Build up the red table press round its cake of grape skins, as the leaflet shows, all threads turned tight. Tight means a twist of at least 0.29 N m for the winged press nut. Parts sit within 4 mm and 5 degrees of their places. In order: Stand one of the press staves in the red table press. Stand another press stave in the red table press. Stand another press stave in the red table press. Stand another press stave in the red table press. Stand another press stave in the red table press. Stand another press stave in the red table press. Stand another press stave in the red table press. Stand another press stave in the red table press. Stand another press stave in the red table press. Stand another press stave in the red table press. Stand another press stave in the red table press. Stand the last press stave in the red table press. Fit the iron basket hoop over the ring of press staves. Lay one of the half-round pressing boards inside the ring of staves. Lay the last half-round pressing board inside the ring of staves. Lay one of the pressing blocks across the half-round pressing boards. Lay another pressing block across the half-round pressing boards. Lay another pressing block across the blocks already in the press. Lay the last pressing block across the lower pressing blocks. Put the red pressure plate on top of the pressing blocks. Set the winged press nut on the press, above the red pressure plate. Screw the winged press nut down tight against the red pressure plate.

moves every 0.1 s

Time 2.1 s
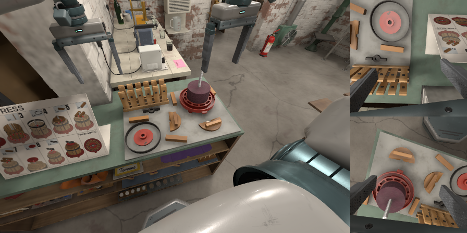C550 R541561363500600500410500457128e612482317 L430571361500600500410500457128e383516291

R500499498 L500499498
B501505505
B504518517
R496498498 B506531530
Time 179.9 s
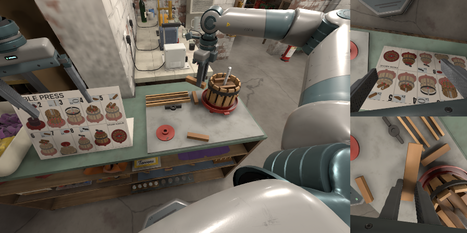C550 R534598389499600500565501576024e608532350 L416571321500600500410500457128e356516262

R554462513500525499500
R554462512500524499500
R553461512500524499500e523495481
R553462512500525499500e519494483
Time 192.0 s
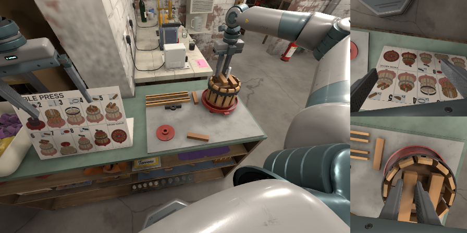C550 R562602411500600500599500516024e616534345 L416571321500600500410500457128e356516262

R499506499
R499506499
R499506499
R499505499
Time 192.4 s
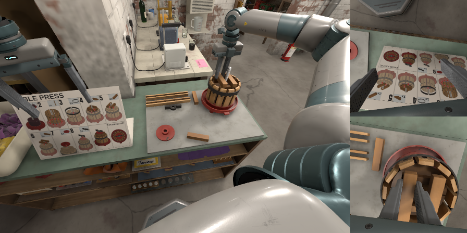C550 R562605411500600500599500516024e616535345 L416571321500600500410500457128e356516262

R500504498
hold
hold
hold
R499498499500500500514
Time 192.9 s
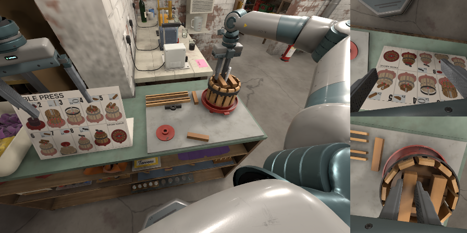C550 R562606411500600500599500516024e616535345 L416571321500600500410500457128e356516262

hold
hold
hold
hold
R500490498
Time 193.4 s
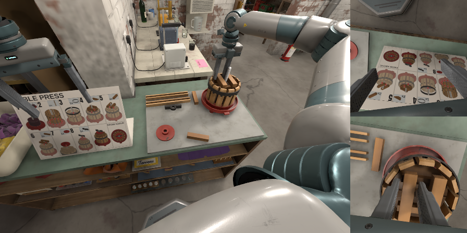C550 R562606411500600500599500516038e616535345 L416571321500600500410500457128e356516262

R499478498500500500511
R487473495500496500500
R468476491501490500500
R452488483500484499500
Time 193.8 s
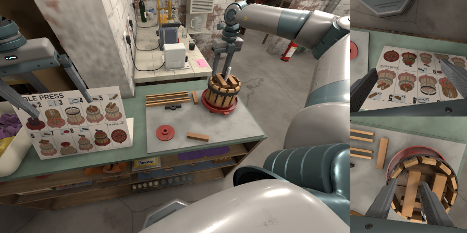C550 R558599410499600500598501520049e614533346 L416571321500600500410500457128e356516262

R442498478500480499500e473490516
R443507468500477500500
R449511457500474500500
R459514446500473501500
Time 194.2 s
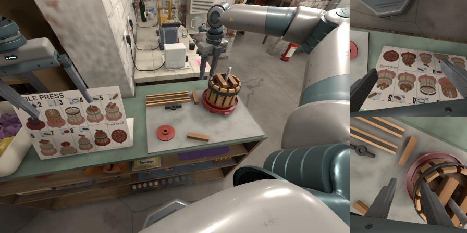C550 R540600401501600500590499544049e608531350 L416571321500600500410500457128e357516262

R466514439500472501500
R473514435499471501500
R478514433499471500500e501502500
R481515432499472500500
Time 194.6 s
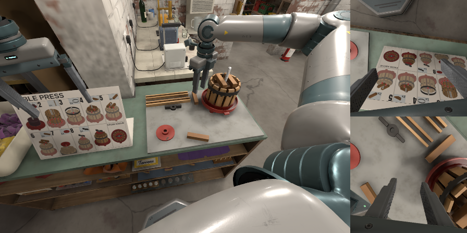C550 R529605381500600501570499571049e608532350 L416571321500600500410500457128e356516262

R484515432499472500500
R485518432499473501500
R486523434499474501500
R487532438499476500500e487509510
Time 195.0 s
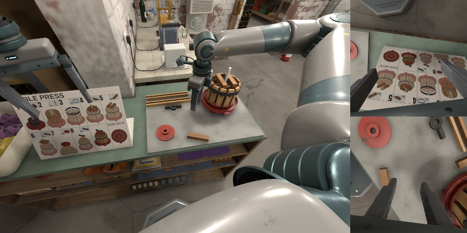C550 R524612359500600501544499590049e607534351 L416571321500600500410500457128e356516262

R488540444499478500500e482513513
R491547456499482500500e482519513
R493552469499488500500e484525513
R496546482499493501500e489525509
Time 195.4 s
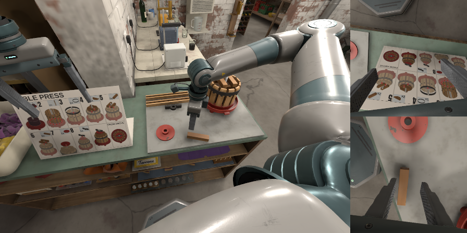C550 R520626344501600501524499597049e601539355 L416570321500600500410500457128e357516262

R498535491
R500521496
hold
hold
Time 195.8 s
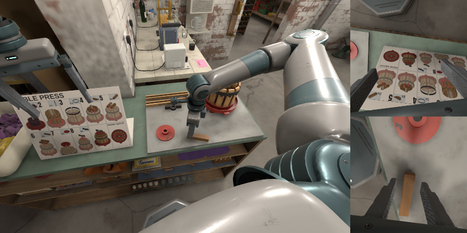C550 R520636342500600500521500598049e600545356 L416571321500600500410500457128e356516262

hold
hold
R500503499
R500508499
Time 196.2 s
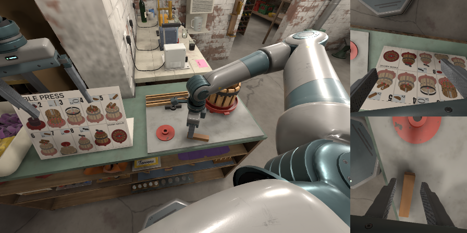C550 R520637342500600500521500598049e600545356 L416571321500600500410500457128e356516262

R500516499
R500521500
R500520500
R500516499
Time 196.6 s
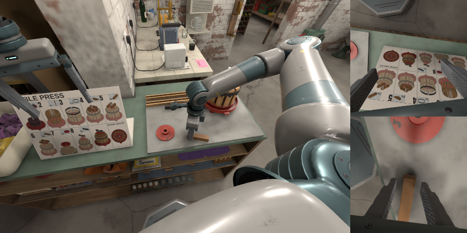C550 R520644342500600500521500598049e599549357 L416571321500600500410500457128e356516262

R500509499
hold
hold
R499500499500499500460
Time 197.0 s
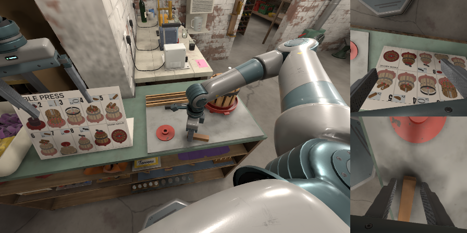C550 R520645342500600500521500598046e599550357 L416571321500600500410500457128e356516262

R499499499500499500460
R500499499500500500469
R500499499
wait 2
R500493499
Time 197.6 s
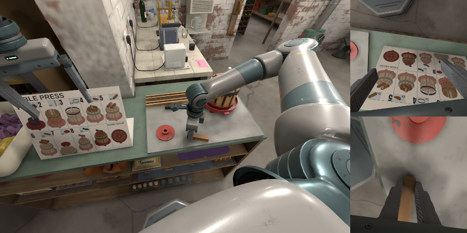C550 R520645342500600500521501598024e599551357 L416571321500600500410500457128e356516262

R500485499e499489500 Le500502501
R501470502501499500500
R503457505
R508446512500498499500
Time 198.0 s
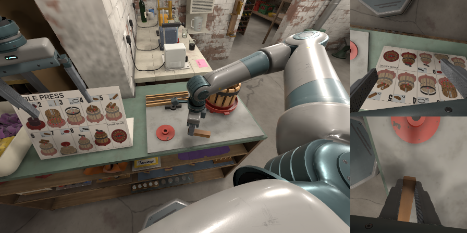C550 R520635343500600500520500598024e600545356 L416571321500600500410500457128e357516262

R512442520500497499500
R517444528500495499500e526473483
R521448536500494500500
R524452541500494500500
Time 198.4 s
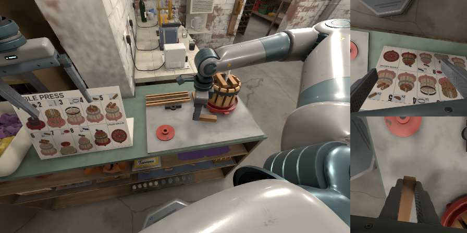C550 R526617353500600500514500599024e609537351 L416571321500600500410500457128e356516262

R525454543500494500500
R526456544500493499500
R526456545500493499500
R526456545501493499500
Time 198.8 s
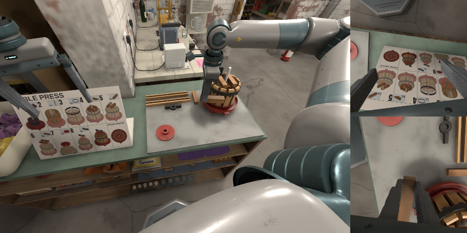C550 R535602369500600499507501600024e616534345 L416571321500600500410500457128e356516262

R526456545501493500500e504488494
R526456545501493500500
R526457545501493500500
R526457545501493499500
